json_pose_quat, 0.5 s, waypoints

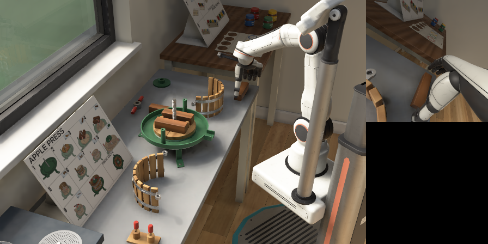R 589 -126 49, 8 0 -100, 51 -86 4, 136, tips 21 -21 172, 30 154 174, 5 154 175, -18 155 170, -40 152 143. Base. Camera -811 1271 1148, 67 -50 -56, -60 -80 0
{"arm": {"position": [0.589, -0.126, 0.049], "rotation": [0.010, 0.963, 0.265, 0.041], "gripper": 0.136, "thumb": [0.021, -0.021, 0.172], "index": [0.030, 0.154, 0.174], "middle": [0.005, 0.154, 0.175], "ring": [-0.018, 0.155, 0.170], "little": [-0.040, 0.152, 0.143]}, "base": [0.000, 0.000, 0.000]}

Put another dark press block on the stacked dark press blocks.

{"arm": {"position": [0.589, -0.126, 0.034], "rotation": [0.010, 0.963, 0.265, 0.045], "ring": [-0.018, 0.155, 0.171], "little": [-0.040, 0.151, 0.143]}}
